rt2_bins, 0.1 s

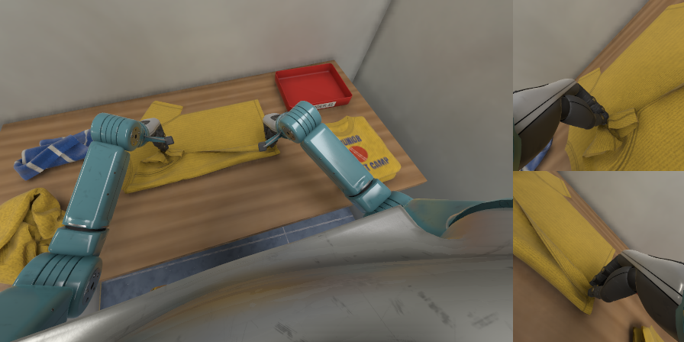R 486 -188 31, 0 0 -100, 100 0 0, 0, tips 16 38 125, 21 51 126, 4 49 124. L 568 137 38, -1 -1 -100, -100 9 0, 0, tips 13 -42 125, 21 -45 124, 8 -52 126. Base. Head -18 61. Camera 123 -20 565, 45 -15 -88, -31 -95 0

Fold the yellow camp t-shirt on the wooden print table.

0 128 128 128 128 128 128 255 128 128 128 128 128 128 128 128 128 128 128 128 128 128 128 255 128 128 128 128 128 128 128 128 128 128 128 128 128 128
